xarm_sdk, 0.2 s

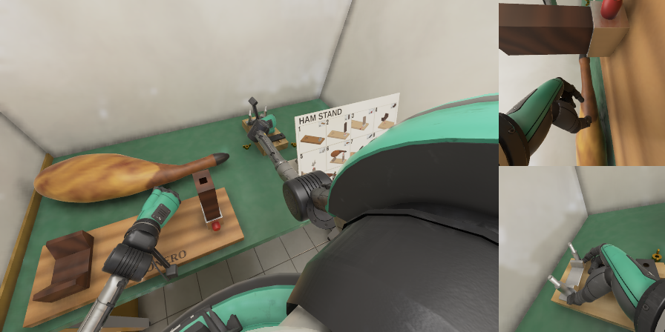R 633 -522 56, 80 -14 -58, -18 -98 0, 54, tips 15 -3 125, 15 87 125, 6 44 74, -9 40 66, -21 40 60. L 455 -15 92, 80 8 -60, -24 95 -19, 20, tips 15 -23 124, 15 -71 125, 7 -44 74, -10 -40 66, -22 -39 59. Base. Head -36 48. Camera 84 -47 599, 50 -39 -77, -59 -81 3
right.set_servo_cartesian([632.8, -522.2, 56.2, -179.8, -54.2, -10.2])
right.set_gripper_position(477)
right.move_thumb(14.8, -3.4, 124.6)
right.move_index(14.7, 87.2, 125.0)
right.move_middle(6.2, 43.7, 74.3)
right.move_ring(-9.5, 40.2, 66.1)
right.move_little(-21.2, 39.5, 59.9)
left.set_servo_cartesian([454.8, -14.5, 92.4, -162.1, 50.8, -151.7])
left.set_gripper_position(175)
left.move_thumb(15.2, -22.7, 124.3)
left.move_index(15.1, -71.2, 125.4)
left.move_middle(6.5, -43.8, 74.2)
left.move_ring(-9.8, -40.0, 66.0)
left.move_little(-21.8, -39.5, 59.3)
base.move(0.0, 0.0, 0.0)
head.move(-36.0, 48.0)

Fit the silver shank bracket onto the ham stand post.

right.set_servo_cartesian([633.0, -521.7, 56.1, -179.7, -54.3, -10.3])
right.set_gripper_position(297)
right.move_thumb(15.3, 15.6, 125.6)
right.move_index(16.2, 68.1, 124.0)
right.move_middle(6.2, 43.7, 72.3)
right.move_ring(-10.0, 40.2, 64.1)
right.move_little(-21.2, 39.5, 57.8)
left.move_thumb(15.3, -22.6, 124.3)
left.move_index(15.1, -70.9, 125.4)
left.move_middle(6.5, -44.0, 74.3)
left.move_ring(-9.9, -40.0, 65.8)
left.move_little(-21.6, -39.5, 59.4)
